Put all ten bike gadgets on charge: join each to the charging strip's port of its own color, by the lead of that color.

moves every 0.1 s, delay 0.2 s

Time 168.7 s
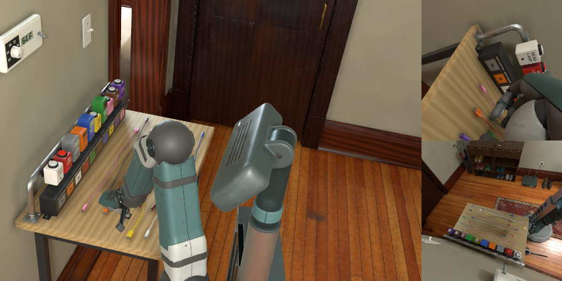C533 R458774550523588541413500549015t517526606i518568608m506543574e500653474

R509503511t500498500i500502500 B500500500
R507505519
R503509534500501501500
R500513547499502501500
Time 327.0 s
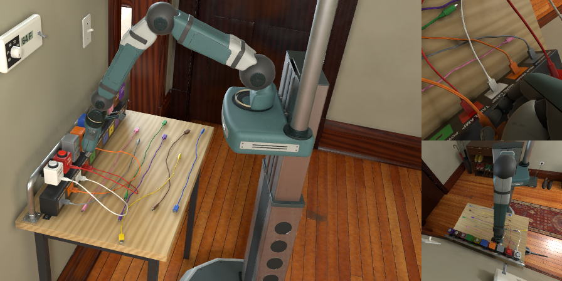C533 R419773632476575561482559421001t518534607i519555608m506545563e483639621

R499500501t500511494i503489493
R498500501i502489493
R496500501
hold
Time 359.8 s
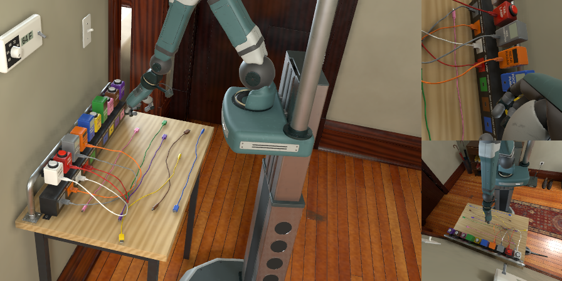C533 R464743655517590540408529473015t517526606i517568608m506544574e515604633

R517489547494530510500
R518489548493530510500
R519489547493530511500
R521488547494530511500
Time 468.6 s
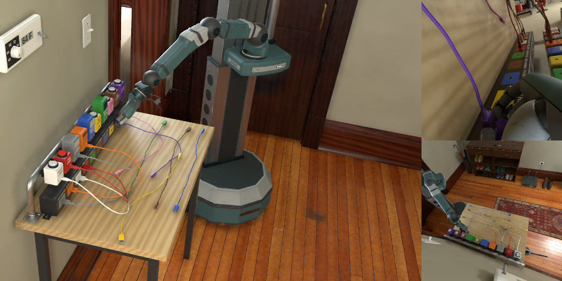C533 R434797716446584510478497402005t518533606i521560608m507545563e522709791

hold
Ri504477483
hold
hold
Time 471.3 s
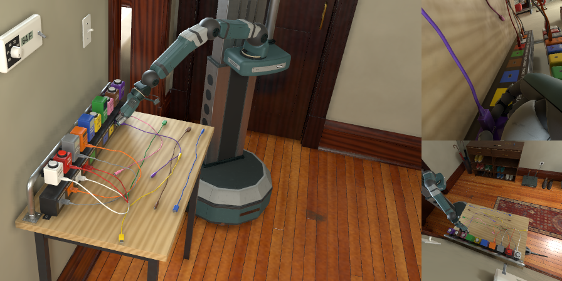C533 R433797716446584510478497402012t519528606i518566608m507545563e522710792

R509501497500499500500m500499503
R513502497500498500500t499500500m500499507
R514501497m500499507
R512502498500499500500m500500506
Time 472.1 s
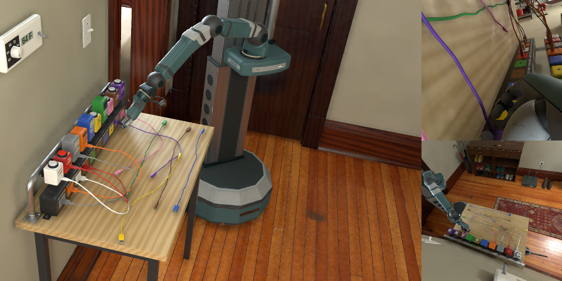C533 R439798714446584508481497402012t518528606i518566608m507544572e524706791

Rt500505500i501495500
R501500501
Ri501495500
Ri500496500
Rt500501500
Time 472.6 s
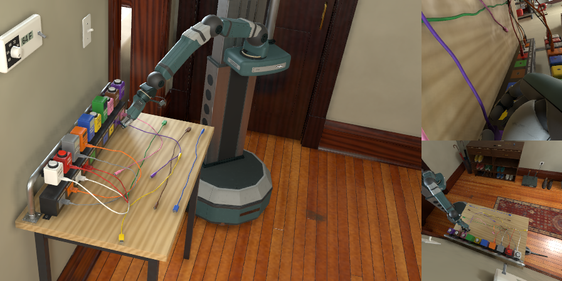C533 R439797714446584508481497402007t518531606i518562608m507543574e524706791

Rt500502500
Rt500499500
Rt500502498i501496498m500500499
Rt500502500i500499500m499500500
Rt500502499i500498499m500500499
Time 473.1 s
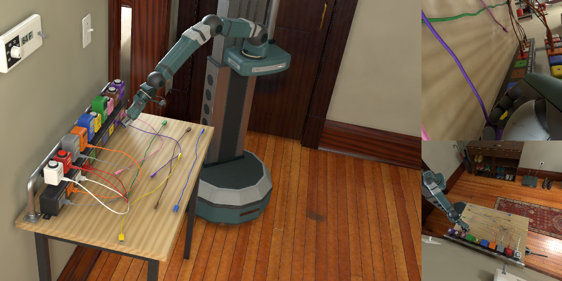C533 R439797714446584508481497402002t518534606i518558608m507543574e524705791

Rt500501501i500502501m500500501
hold
R498500500
R495499501
R493499501500501500500
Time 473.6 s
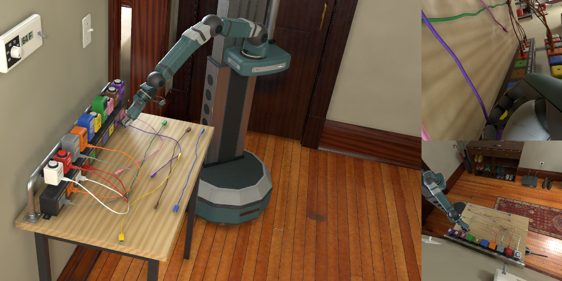C533 R439797714446584508481497402000t518536606i519558608m506543574e524705791

R492498501t499500500
R491498502500501500500i499500500
R490497502t497499501i499501501
R491498503t496498501
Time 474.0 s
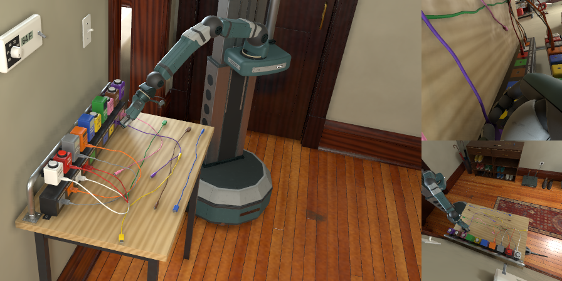C533 R438797714446584509480498402000t520537606i519558607m506543575e524707791

R492499503
Rt495498501i499502502
Rt495498502
R495500501t494499502i498503503
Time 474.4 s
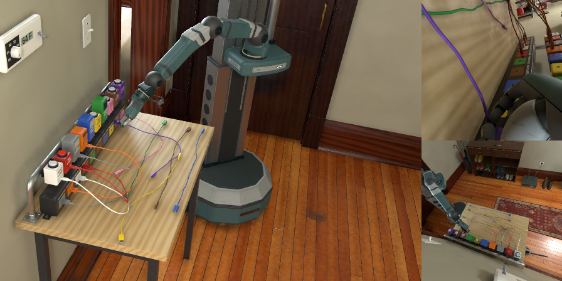C533 R438797714446584509480498402000t520537605i519557606m506543575e524707791

R498500500i498504504
R502501499499500500500
R504501498i498504504
R503500498
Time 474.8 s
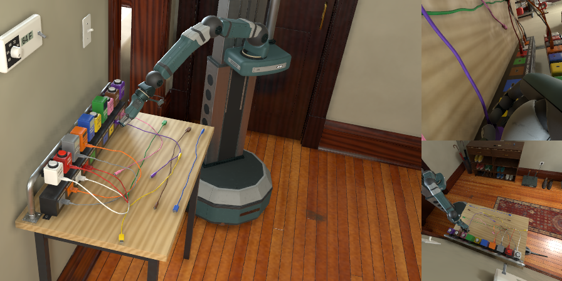C533 R438797715446584509480498402000t519536606i519557607m506543575e524707791

R502500498500499500500i499502501
R502500499t498498501i500499499
R502500499t499498501i501498498
Ri501498498
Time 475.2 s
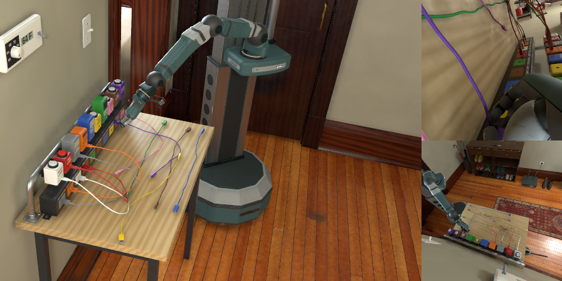C533 R439797714446584508480497402001t515536607i518561611m506543575e524706791

Rt502500499
R500500500t503501499i500499499
Rt503494499i499507499
hold
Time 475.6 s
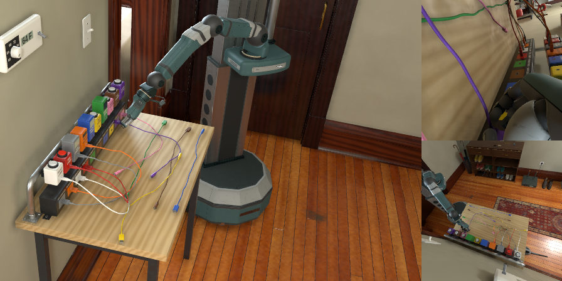C533 R439797714446584508481497402002t515535607i519559608m506543575e524706791

R499500501
hold
R501497501
R505491499
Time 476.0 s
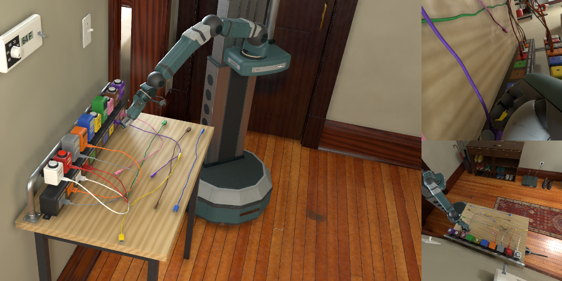C533 R439797714446584508481497402010t518529606i518565607m506543575e524706791

R514483498500499499500
R524476496500498499500
R537476496498498498500
R550481496496500495500
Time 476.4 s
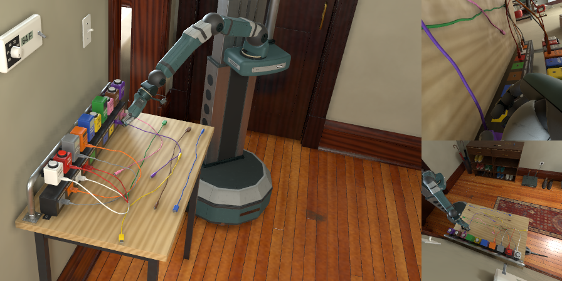C533 R442794714446584508481497402011t518529606i518566607m506543575e526702791

R560487496495501493500
R564490496495501492500
R566491496495501491500
R567491496495501491500
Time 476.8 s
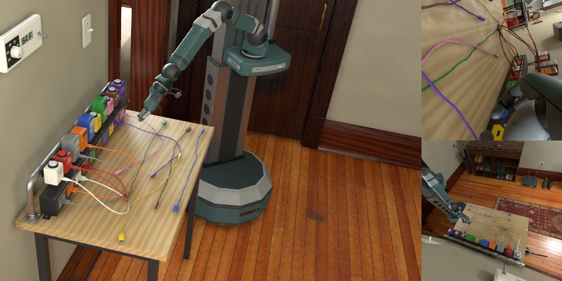C533 R461786712451587503482493402011t518529606i518566607m506543575e535687792

R567492496495501491500
R567492495495500490500
R566491494496500490500
R566490494496500489500
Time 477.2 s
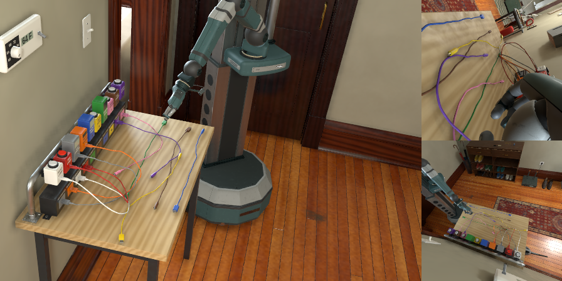C533 R488782712461592497480488403011t518529606i518566607m506543575e547675795

R567490494496501489500
R567490494496501488500
R567490494496501488500
R567489494496501488500
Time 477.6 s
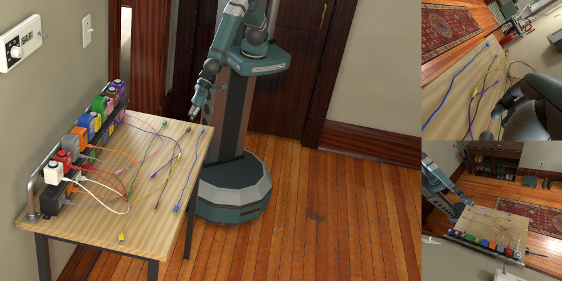C533 R515778711475596491478486403011t518529606i518566607m506543575e558666798

R566489496497501487500
R566489501498501487500
R565488507498502487500
R564488512498502486500
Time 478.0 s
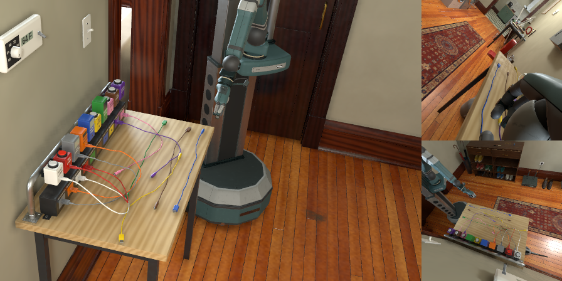C533 R542774710492599487474485405011t518529606i518566607m506543575e568661801

R562488516499502486500
R561489520500502487500
R559489523500502487500
R558489525501501487500
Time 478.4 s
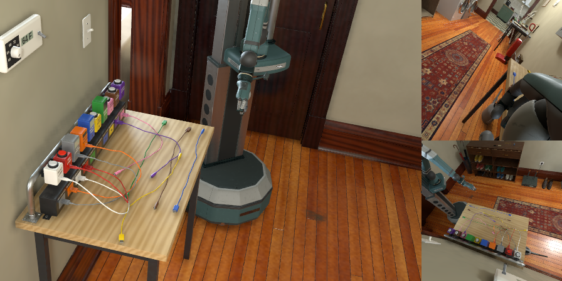C533 R568769715510598485469488406011t518529606i518566607m506543575e577655809

R555489525501501488500
R550490524501500489500
R540492520502500491500
R528494514502500494500
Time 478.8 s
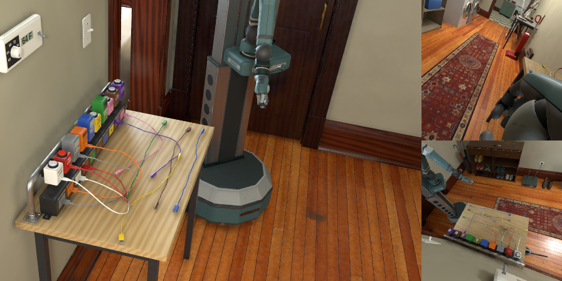C533 R590765726526595485466495406011t518529606i518566607m506543575e583651820

R517497508
hold
R503500500500500499500
hold
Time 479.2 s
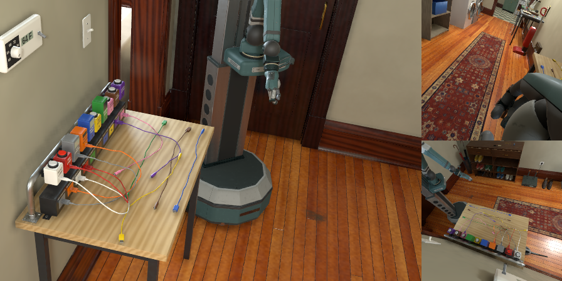C533 R602762733534593487465500406011t518529606i518566607m506543575e585649826

R501500500
B502500500
B506500499
B513500497
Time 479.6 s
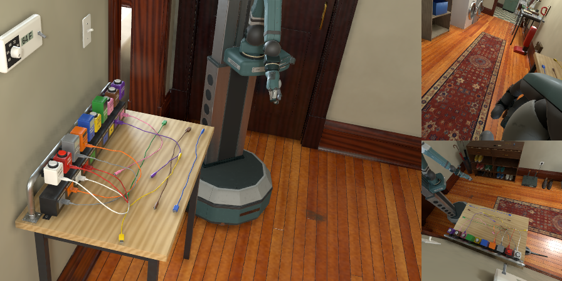C533 R603762733535593487465500406011t518529606i518566607m506543575e585649826

B521500495
B529500493
B535500492
B541500490
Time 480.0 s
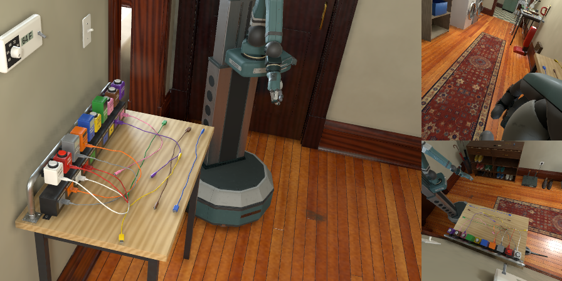C533 R605762729535593487465500406011t518529606i518566607m506543575e587649822

B548499488
B553499487
B558499487
B563499487
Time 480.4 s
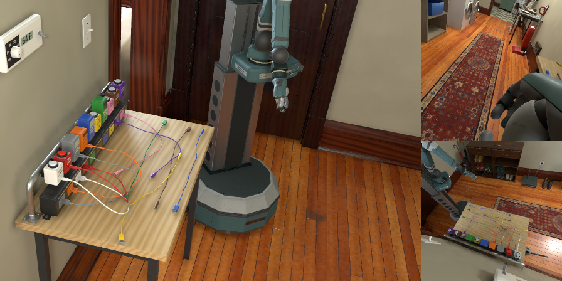C533 R609762714535593486462500408011t518529606i518566607m506543575e594649807

B568499484
B570499484
B573499483
B575499483
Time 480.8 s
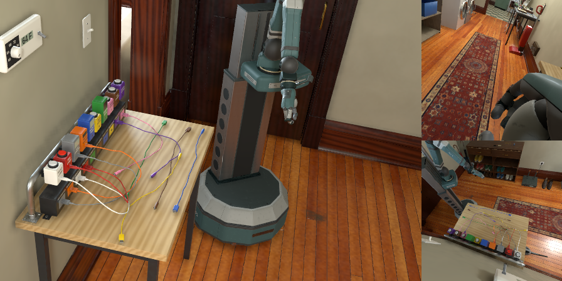C533 R615762690534593484458500409011t518529606i518566607m506543575e604649784

B577499482
B577499482
B576499482
B576499482
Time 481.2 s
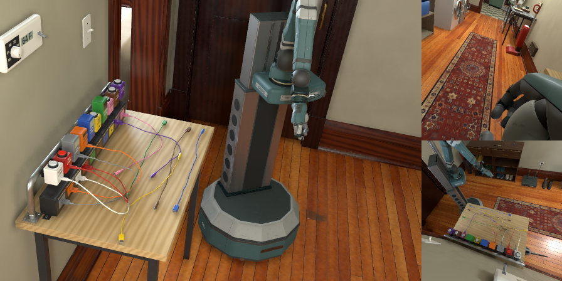C533 R621762661533593483454500411011t518529606i518566607m506543575e615649756

B574499482
B572499483
B569499484
B565499485
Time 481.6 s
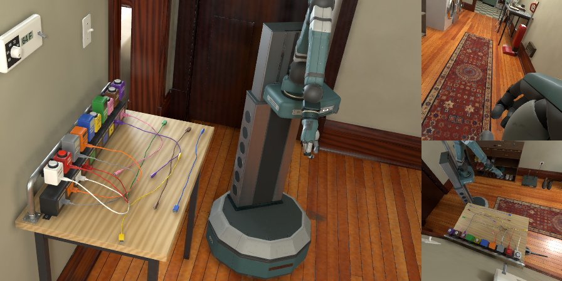C533 R626762632532593481449500414011t518529606i518566607m506543575e625649727

B560499486
B555499487
B550499488
B546499491
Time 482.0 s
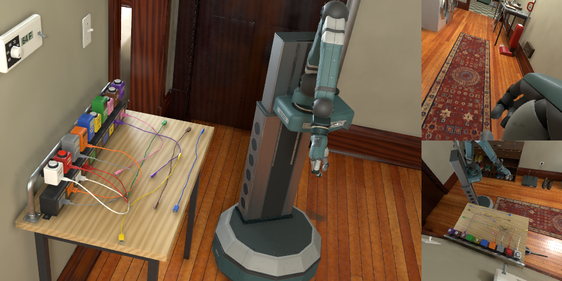C533 R629762606531593480446500416011t518529606i518566607m506543575e632649701

B539499492
B532499494
B523500496
B516500498
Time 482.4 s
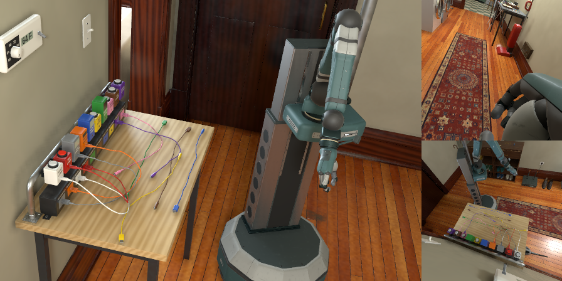C533 R633762587530593479443500418011t518529606i518566607m506543575e635649680

B509500498
B503500497
B501500494
B501500488
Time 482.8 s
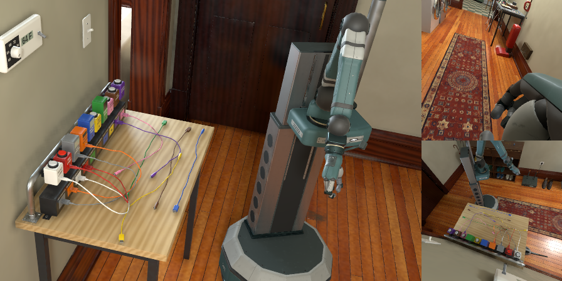C533 R634762580530593478441500419011t518529606i518566607m506543575e637649673

B503500481
B504499475
B506499469
R485502501 B507499464
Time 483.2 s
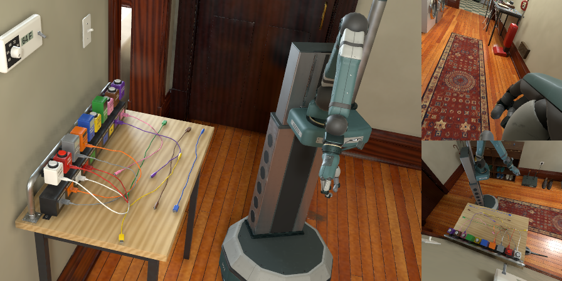C533 R631762580529593477439500421011t518529606i518566607m506543575e636649672

B509499456
B509499452
B510499449
B510499444
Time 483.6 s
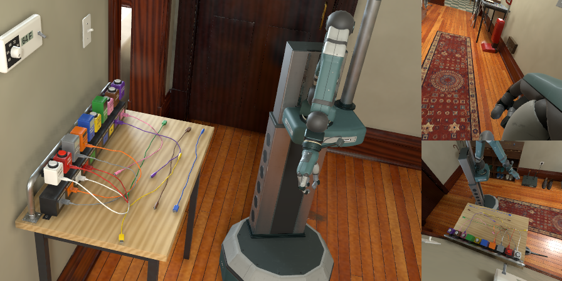C533 R611761581528592474432500427011t518529606i518566607m506543575e632650669

B511499438
R505502496 B511499433
B513499429
B513499425
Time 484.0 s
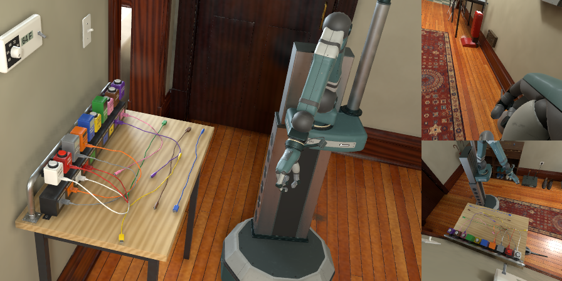C533 R593762581523593470421500439011t518529606i518566607m506543575e626650666

B514499421
B514499418
B515499416
B515499414
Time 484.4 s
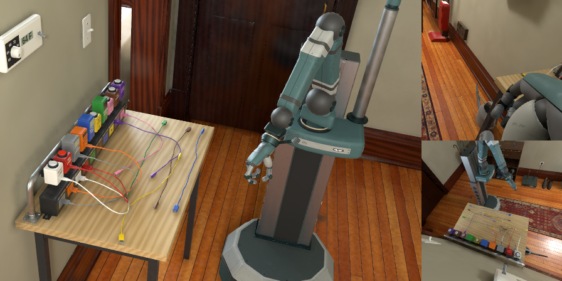C533 R567762588516593466410500457011t518529606i518566607m506543575e618650663

B516499412
R502501496 B517499409
B518498407
B517498410
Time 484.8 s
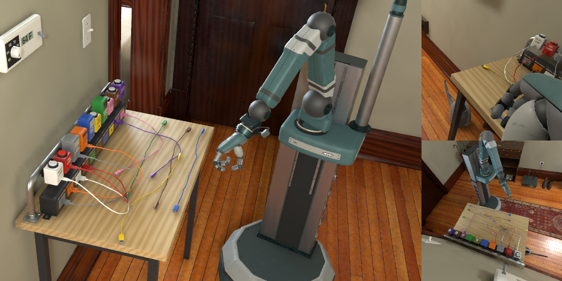C533 R541762602508593463402500479011t518529606i518566607m506543575e608650663

B516498411
B515499412
B515499413
B515498414
